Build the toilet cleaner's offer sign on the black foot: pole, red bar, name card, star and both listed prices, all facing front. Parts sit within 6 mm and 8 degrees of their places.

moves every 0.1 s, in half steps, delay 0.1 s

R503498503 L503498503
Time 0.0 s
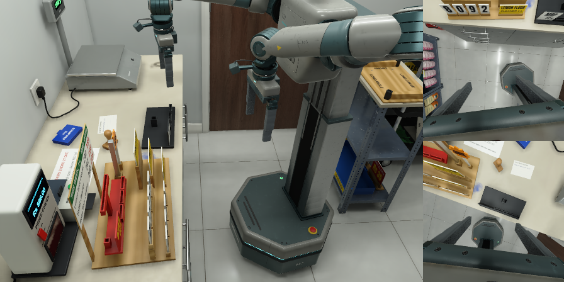C540 R457668538500600500472500596128e463611623 L535668464500600500472500596128e603574421

B501502500
B502509500
R501498501 L501498501 B504518500
B506528500
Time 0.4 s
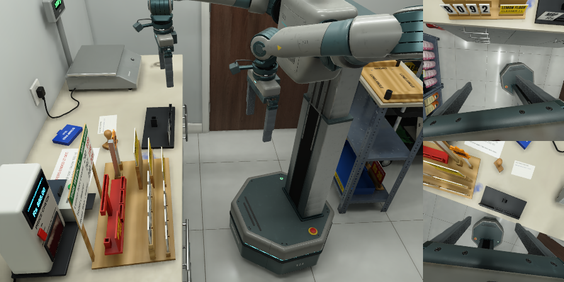C540 R457668537500600500472500596128e463611621 L535668463500600500472500596128e603574419

B508537500
B510545500
B512551500
B513556500
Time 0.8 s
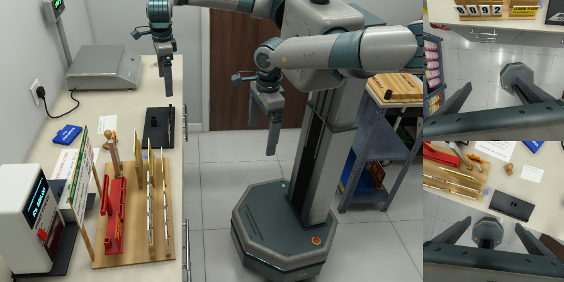C540 R458668520500600500472500596128e464611606 L536668446500600500472500596128e604574404

B514560500
B514564500
B515566501
B515567501
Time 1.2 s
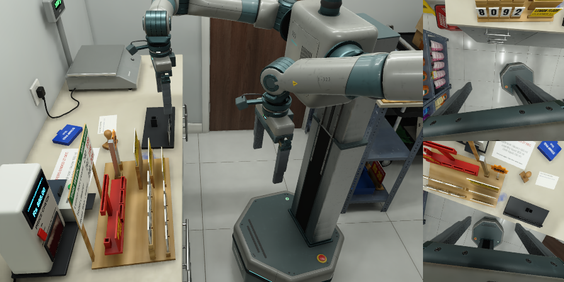C540 R460668493500600500472500596128e466611581 L538668419500600500472500596128e605574379

B515566500
B514564500
B514561500
B513556500
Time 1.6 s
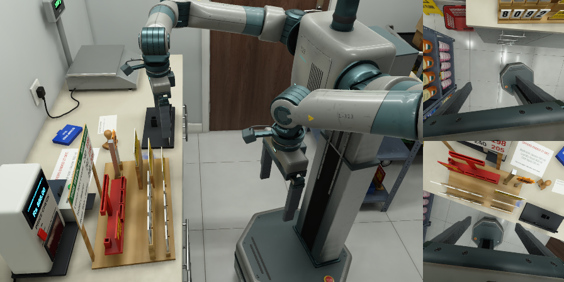C540 R462668464500600500472500596128e468611552 L540669390500600500472500596128e607574350

B512550500
B510543500
B508536500
B506527500
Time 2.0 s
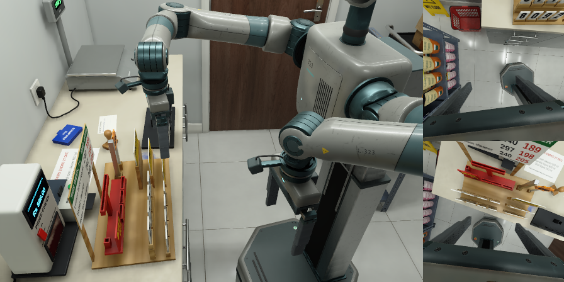C540 R463668443500600500472500596128e469611530 L541669369500600500472500596128e608574328

B504518500
B502509500
hold
hold
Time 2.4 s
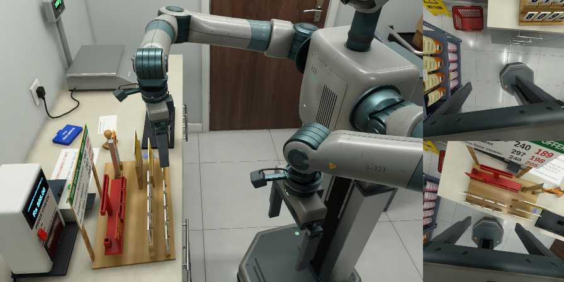C540 R463668436500600500472500596128e469611522 L541668362500600500472500596128e609573319

hold
hold
hold
R501502496500508500460
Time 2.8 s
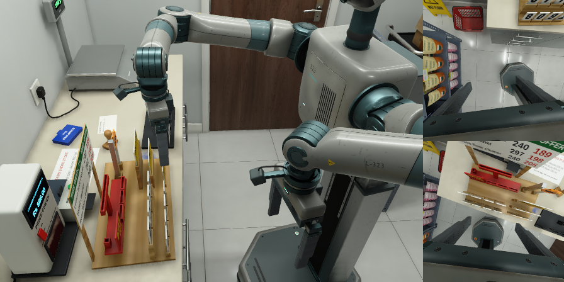C540 R463668437500600500472500596128e469611521 L541668363500600500472500596128e609574319

R498504496500518500460
R495510490500530500460
R494514486500538500460
R493516480500546500460
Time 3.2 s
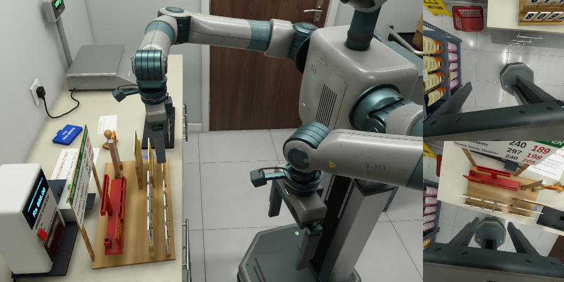C540 R463669435500600500482500598069e469611520 L541668363500600500472500596128e609574319

R492518476499550501466
R493518475499552501500
R492520476499552501500
R493520478500552500500
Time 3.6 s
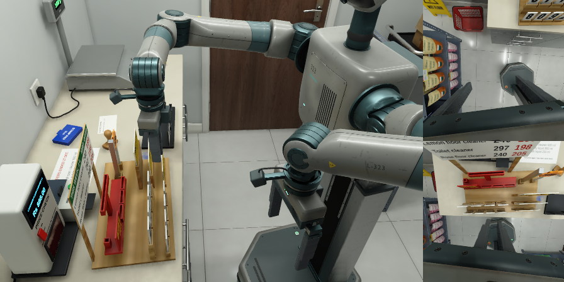C540 R461672431500600500508500600020e470612516 L541668363500600500472500596128e609574319

R492520476500552500500
R492518476500552500500
R492518476500552500500
R492520476500552500500
